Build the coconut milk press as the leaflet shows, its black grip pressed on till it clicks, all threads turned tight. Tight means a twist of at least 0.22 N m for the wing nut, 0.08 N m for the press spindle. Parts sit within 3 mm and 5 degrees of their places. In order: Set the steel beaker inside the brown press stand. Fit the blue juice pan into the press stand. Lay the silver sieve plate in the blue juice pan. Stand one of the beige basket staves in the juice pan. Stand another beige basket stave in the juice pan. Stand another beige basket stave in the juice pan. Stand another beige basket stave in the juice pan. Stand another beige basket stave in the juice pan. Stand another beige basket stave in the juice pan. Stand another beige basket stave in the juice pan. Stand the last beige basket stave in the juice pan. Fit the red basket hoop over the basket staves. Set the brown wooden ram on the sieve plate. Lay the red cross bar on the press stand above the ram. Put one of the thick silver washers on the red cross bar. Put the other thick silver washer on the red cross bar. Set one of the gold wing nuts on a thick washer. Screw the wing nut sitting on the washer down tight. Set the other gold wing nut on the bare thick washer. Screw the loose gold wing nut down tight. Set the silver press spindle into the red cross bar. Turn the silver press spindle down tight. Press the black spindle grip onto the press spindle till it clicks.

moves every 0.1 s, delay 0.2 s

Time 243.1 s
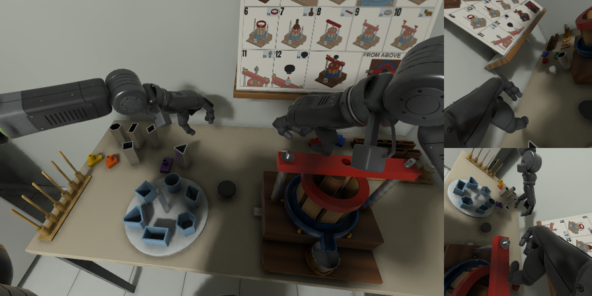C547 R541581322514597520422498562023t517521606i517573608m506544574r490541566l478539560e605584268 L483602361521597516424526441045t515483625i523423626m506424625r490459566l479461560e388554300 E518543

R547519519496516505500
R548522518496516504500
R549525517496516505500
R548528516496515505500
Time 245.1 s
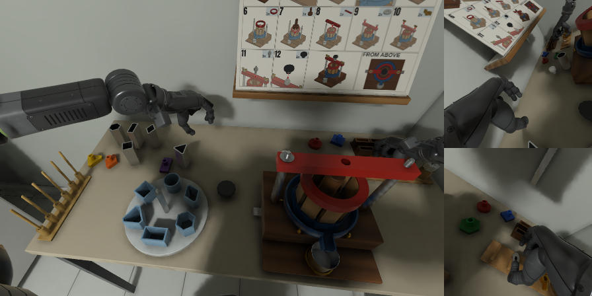C547 R621638351482598501508500600023t517521606i517573608m506544574r490541566l478539560e611597251 L483602361520597516423526441045t515483625i523423626m506424625r490459566l479461560e387554300 E518543

hold
R500499499500501500500
hold
hold
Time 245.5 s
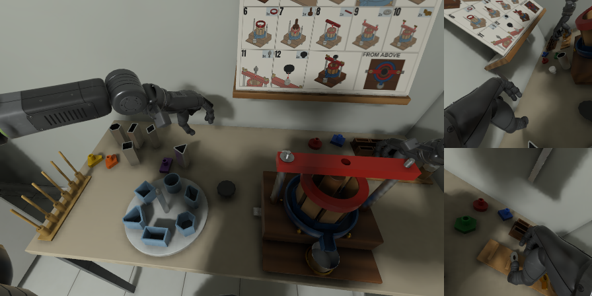C547 R622639351483598502510500600023t517521606i517573608m506544574r490541566l478539560e611597251 L483602361520597516423526441045t515483625i523423626m506424625r490459566l479461560e387554300 E518543

R500506499
R499512499
R499516499
R500512499
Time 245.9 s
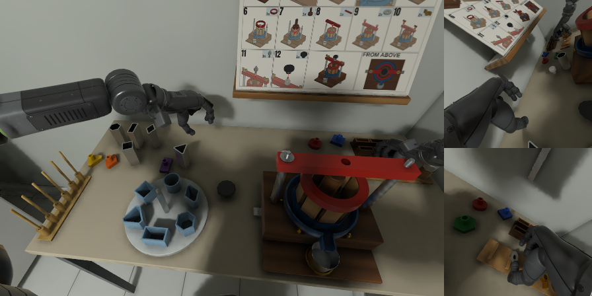C547 R622640351482598502510500599023t517521606i517573608m506544574r490541566l478539560e610598251 L483602361520597516424526441045t515483625i523423626m506424625r490459566l479461560e387554300 E518543

R501508498
R500502499
Rt499500501
Rt499502501i500497500
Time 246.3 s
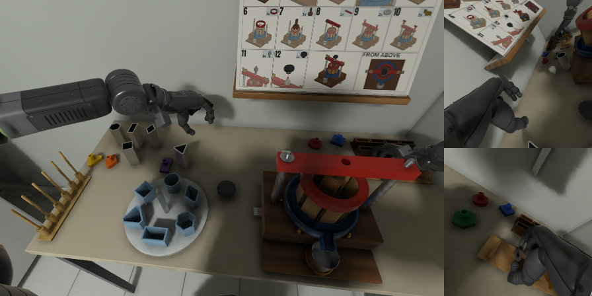C547 R622645351482598502510500599023t517521606i517573608m506544574r490541566l478539560e609599251 L483602361520597516423526441045t515483625i523423626m506424625r490459566l479461560e387554300 E518543

Rt500508501i500492500
Rt500512500i501488500
Rt501511500i501492500
Rt501506501i500497500
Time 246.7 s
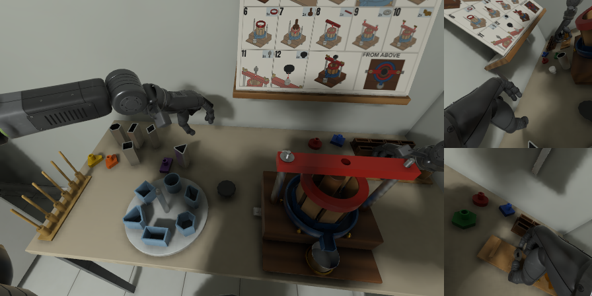C547 R622644351482598502510500599016t516524606i517568608m506544574r490541566l478539560e609599252 L483602361521597516423526441045t515483625i523423626m506424625r490459566l479461560e387554300 E518543

Rt501497499i501497498m500500499
Rt500499498i501494496m500500497r500500497l501500497
hold
Rt501503499i501494498m500500497
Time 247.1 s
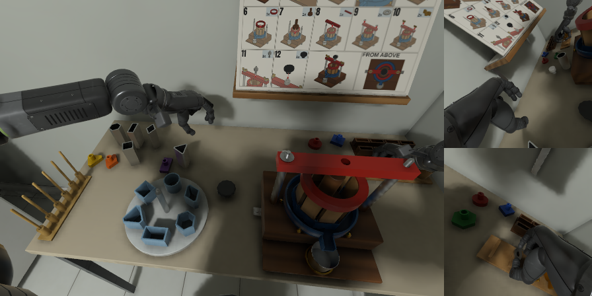C547 R623644352482598502510500599013t516527607i517565608m506544574r490541566l478539560e609599252 L483602361520597516423526441045t515483625i523423626m506424625r490459566l479461560e387554300 E518543

Rm500500497r500500497l501500497
Rm500500497
Rm500500497r500500497
Rm500500497r500500497l500500498
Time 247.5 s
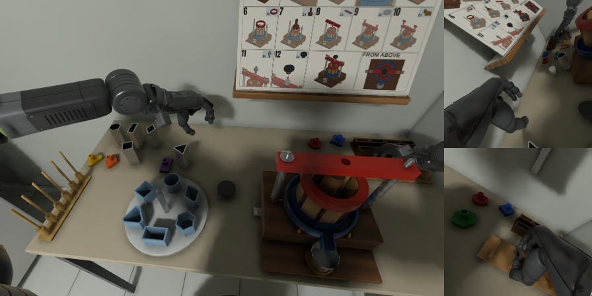C547 R622644351482598502510500599013t517527606i518565608m507544570r490540562l479539556e609599252 L483602361520597516423526441045t515483625i523423626m506424625r490459566l479461560e387554300 E518543

hold
R499500499m500500497r499501497l500500498
R499499499
R499496499
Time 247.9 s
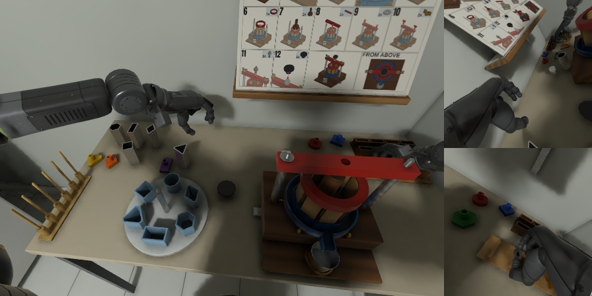C547 R623644351482598502510500599013t517527606i518565608m507544566r491540559l479539553e609599252 L483602361520597516423526441045t515483625i523423626m506424625r490459566l479461560e387554300 E518543

R499491499m500501498r500501499l500501499
R499483498500499499500
R499472497500497498500
R495463494500493497500t499502498r500501499l500501499
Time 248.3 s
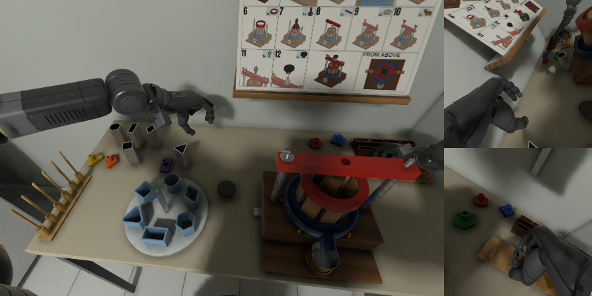C547 R622643351482598502510500599013t518527607i518565608m507545564r490541557l479540552e609599251 L483602361520597516423526441045t515483625i523423626m506424625r490459566l479461560e387554300 E518543

R490455489501488495500
R485452483501485493500
R481450478501483492500
R478451475501482492500
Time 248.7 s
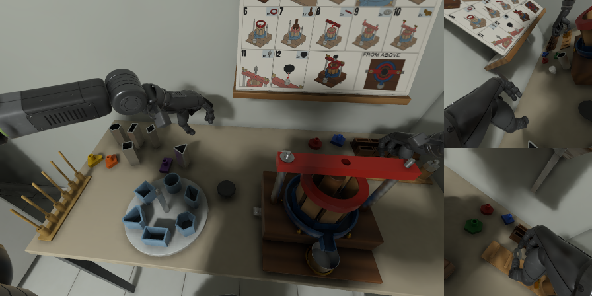C547 R620628348488599501499499600013t518527606i518565608m507545563r490542556l478541551e613596250 L483602361520597516423526441045t515483625i523423626m506424625r490459566l479461560e387554300 E518543

R476452473501481493500e516485489
R475452472501481493500
R475453471501482493500
R474453470502482493500
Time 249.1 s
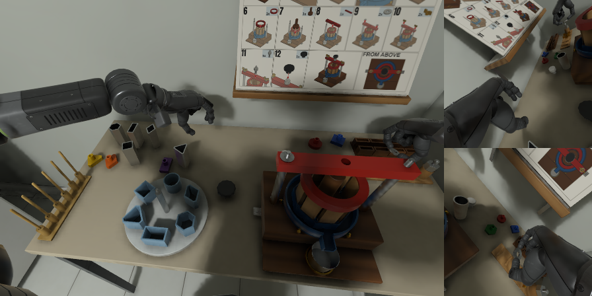C547 R612609339499600501475499597013t517527606i518565608m507545563r490542556l478541551e619591245 L483602361520597516423526441045t515483625i523423626m506424625r490459566l479461560e387554300 E518543

R474454469503481493500
R474457468504481493500
R474460468504482493500
R474464469504482494500
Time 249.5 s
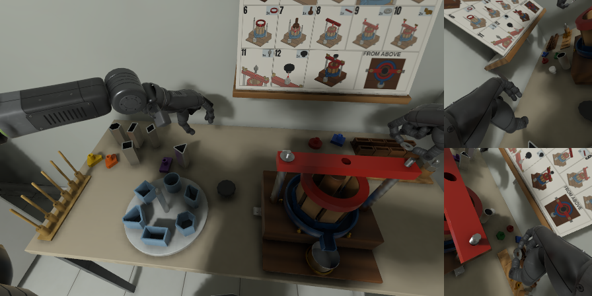C547 R602592327509599505452499588013t517527606i518565608m507545563r490542556l478541551e623585241 L483601361520597516423526441045t515483625i523423626m506424625r490459566l479461560e387554300 E518543

R475470470504483494500
R477477473504484495500
R480483477505484495500
R485491482505486495500
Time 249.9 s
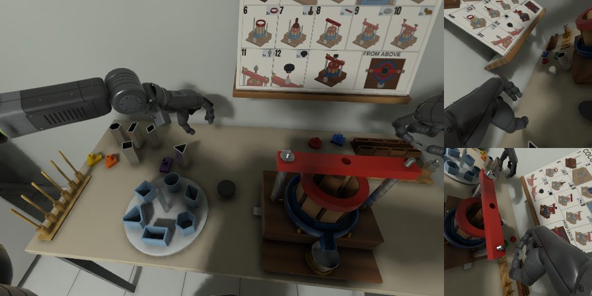C547 R592579316516598515433500574013t517527606i518565608m507545563r490542556l478541551e626581239 L483601361520597516423526441045t515483625i523423626m506424625r490459566l479461560e387554300 E518543

R491497488504488496500
R496504494503492498500
R499509498501495499500
R499511499
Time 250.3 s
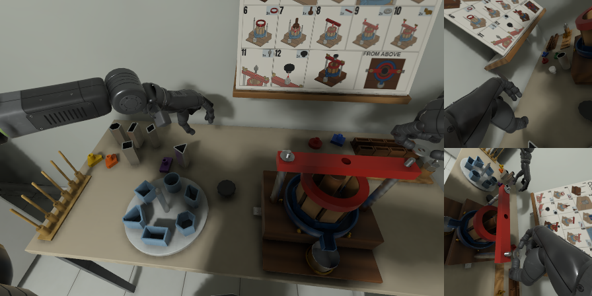C547 R587576310519595524420501560013t517527606i518565608m507545563r490542556l478541551e627580237 L483601361520597516423526441045t515483625i523423626m506424625r490459566l479461560e387554300 E518543

hold
R500501499
hold
hold
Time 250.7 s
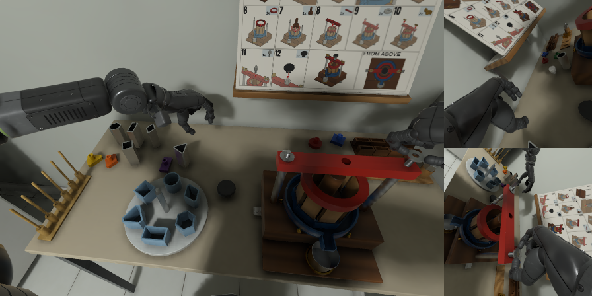C547 R587579310519595524419501558013t517527606i518565608m507545563r490542556l478541551e627582236 L483601361520597516423526441045t515483625i523423626m506424625r490459566l479461560e387554300 E518543

R500500499
R500503498
R500505498
R500505498
R500504499
R500505499t498502499i501493497r499501500l500501500
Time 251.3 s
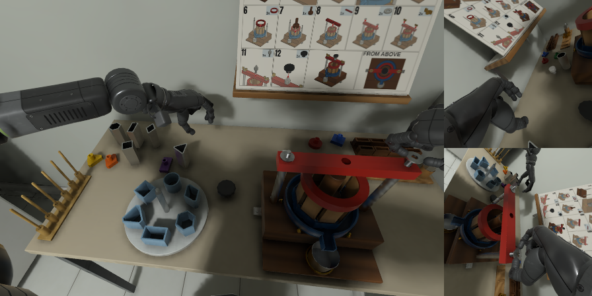C547 R587580310518595524419501558013t517527606i518565608m507545563r490542556l478541551e627582235 L483601361520597516423526441045t515483625i523423626m506424625r490459566l479461560e387554300 E518543

R500505499
R500505499
R500505499
R500505499
